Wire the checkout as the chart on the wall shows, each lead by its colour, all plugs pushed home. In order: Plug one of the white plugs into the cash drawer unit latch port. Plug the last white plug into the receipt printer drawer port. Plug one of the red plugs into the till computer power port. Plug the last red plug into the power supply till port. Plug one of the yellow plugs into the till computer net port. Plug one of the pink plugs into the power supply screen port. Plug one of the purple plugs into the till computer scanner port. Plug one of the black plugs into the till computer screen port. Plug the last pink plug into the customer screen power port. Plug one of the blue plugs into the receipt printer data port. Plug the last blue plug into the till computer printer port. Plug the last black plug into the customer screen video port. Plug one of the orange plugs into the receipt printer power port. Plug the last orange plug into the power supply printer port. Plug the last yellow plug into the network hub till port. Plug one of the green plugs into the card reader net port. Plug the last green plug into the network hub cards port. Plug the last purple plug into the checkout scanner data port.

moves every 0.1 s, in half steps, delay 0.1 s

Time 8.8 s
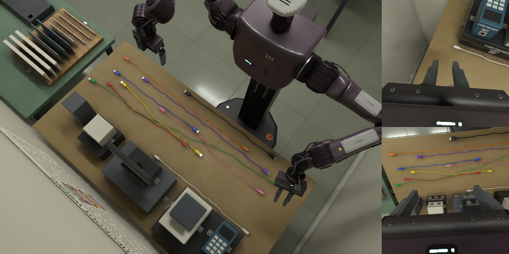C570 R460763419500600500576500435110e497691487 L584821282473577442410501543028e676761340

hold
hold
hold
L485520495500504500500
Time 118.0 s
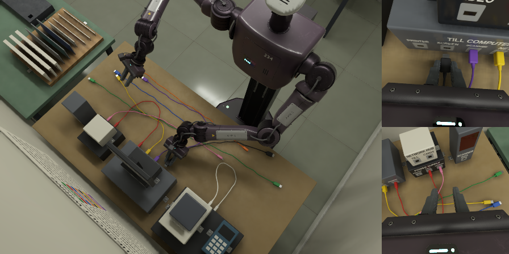C570 R419823423446576463444501583029e484752517 L468869337458577451424500565020e578805351

L499496498
L498496494
L496498493
L496498493
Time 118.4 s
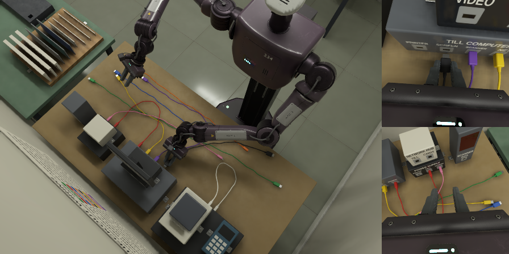C570 R419823422446576463444501583029e484752517 L467869336458577451424500565020e577805351

L496496493
L496496493
L496496493
L496498493
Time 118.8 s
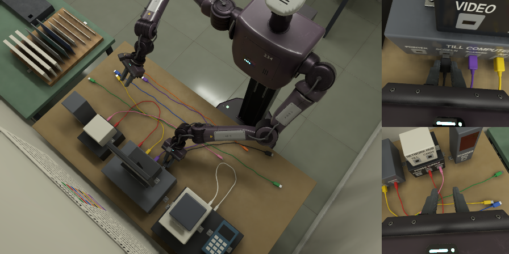C570 R419823422446576463444501583029e484752517 L465869335458577451424500566020e576804351

L495496491
L495496491
L492496488
L490496485
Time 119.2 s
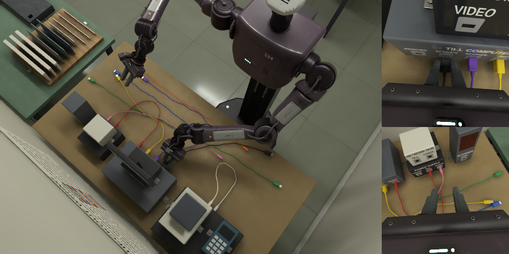C570 R419822423446575463444501583029e484752517 L465869334459577452424501565020e575803352

L490496485
L487496482
L488496484
L502498499500500503500
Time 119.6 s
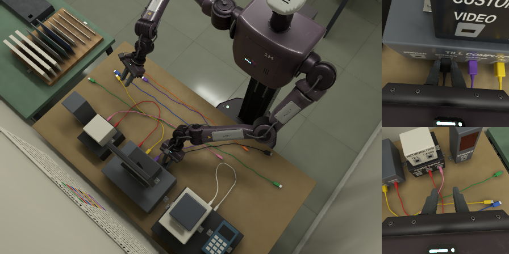C570 R419822423446575463444501583029e484752517 L464869333459578452424501565020e573802353

hold
hold
hold
hold
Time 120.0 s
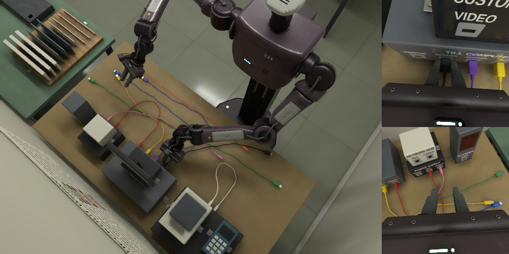C570 R418823422446576463444501583029e484752517 L464869333459577452424500565020e574802352

hold
L503498500500500500500
hold
hold
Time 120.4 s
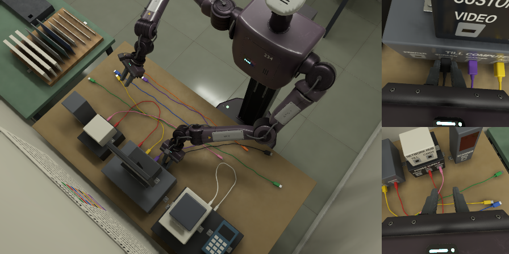C570 R418823422446576463444501583029e484752517 L464869333459577452424500565020e574802352

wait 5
L504498502500500500512
hold
hold
hold
hold
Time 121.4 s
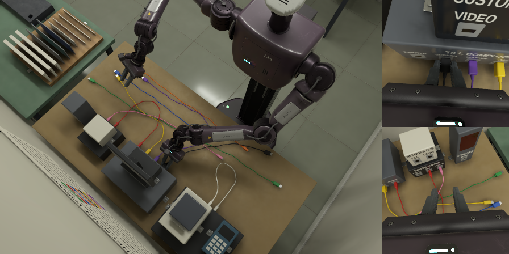C570 R418823422446576463444501583029e484752517 L464869333459577452424500565025e574802352

hold
R506498498500498500500 L504494502
R525506483500488500500 L513476512498500501500
R549514465500478500500 L530454525
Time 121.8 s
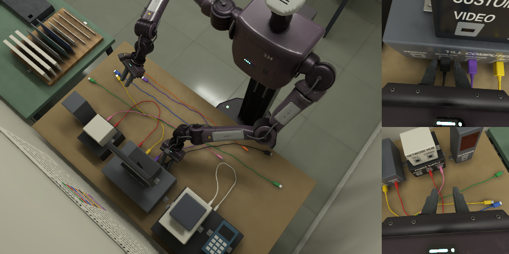C570 R419823422447576462442501582029e484752517 L464868334459577452424501565032e574803352

R573522449500466500500 L555438526
R591528436500456500500 L575428519500498503500
R597532431500452500500 L591440492500494500500
R592530432500454500500 L596458464500492500500
